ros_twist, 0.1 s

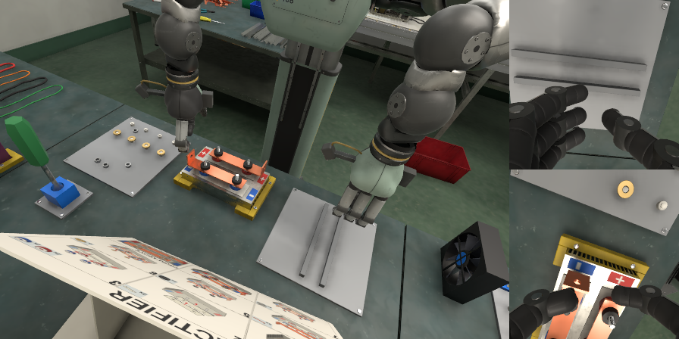R 527 -103 107, 0 1 -100, -90 -43 0, 28, tips 0 -23 129, 23 103 129, 0 22 131, -23 102 129. L 525 282 119, 0 -1 -100, -100 -5 0, 13, tips 0 16 145, 23 -15 146, 0 -15 147, -23 -15 147. Base. Camera 903 200 517, -66 -23 -72, -44 89 12

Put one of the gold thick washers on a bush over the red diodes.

right_twist: {linear: {x: -0.011, y: -0.210, z: -0.079}, angular: {x: 0.00, y: 0.00, z: 0.00}}
right_gripper: {position: 0.027}
right_thumb: {thumb_x: 0.000, thumb_y: 0.000, thumb_z: 0.000}
right_index: {index_x: 0.000, index_y: 0.000, index_z: 0.000}
right_middle: {middle_x: 0.000, middle_y: 0.000, middle_z: 0.000}
right_ring: {ring_x: 0.000, ring_y: 0.000, ring_z: 0.000}
left_twist: {linear: {x: 0.000, y: 0.000, z: 0.000}, angular: {x: 0.00, y: 0.00, z: 0.00}}
left_gripper: {position: 0.014}
left_thumb: {thumb_x: 0.000, thumb_y: 0.000, thumb_z: 0.000}
left_index: {index_x: 0.000, index_y: 0.000, index_z: 0.000}
left_middle: {middle_x: 0.000, middle_y: 0.000, middle_z: 0.000}
left_ring: {ring_x: 0.000, ring_y: 0.000, ring_z: 0.000}
cmd_vel: {linear: {x: 0.000, y: 0.000}, angular: {z: 0.00}}
